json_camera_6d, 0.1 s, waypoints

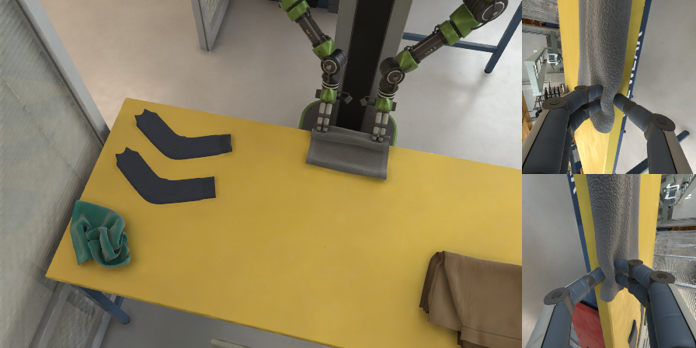R 221 -167 1801, -18 98 5, -14 2 -99, 11, tips 0 -13 146, 12 15 147, -12 15 148. L 413 -130 1773, -19 98 4, 14 -2 99, 12, tips 0 14 146, 12 -15 147, -12 -15 148. Base. Camera 2328, -3 -47 -88
{"right": {"position": [0.221, -0.167, 1.801], "rotation": [0.973, 0.188, -0.136, -0.143, 0.021, -0.990], "gripper": 0.011, "thumb": [0.000, -0.013, 0.146], "index": [0.012, 0.015, 0.147], "middle": [-0.012, 0.015, 0.148]}, "left": {"position": [0.413, -0.130, 1.773], "rotation": [-0.972, -0.191, 0.139, 0.144, -0.016, 0.989], "gripper": 0.012, "thumb": [0.000, 0.014, 0.146], "index": [0.012, -0.015, 0.147], "middle": [-0.012, -0.015, 0.148]}, "base": [0.000, 0.000, 0.000]}

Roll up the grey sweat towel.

{"right": {"position": [0.221, -0.167, 1.799], "rotation": [0.970, 0.194, -0.146, -0.154, 0.027, -0.988], "gripper": 0.000, "thumb": [0.000, -0.011, 0.145], "index": [0.012, 0.007, 0.147], "middle": [-0.012, 0.011, 0.146]}, "left": {"position": [0.413, -0.129, 1.771], "rotation": [-0.973, -0.193, 0.130, 0.139, -0.031, 0.990], "gripper": 0.000, "thumb": [0.000, 0.011, 0.145], "index": [0.012, -0.008, 0.147], "middle": [-0.012, -0.010, 0.146]}, "base": [0.000, 0.000, 0.000]}
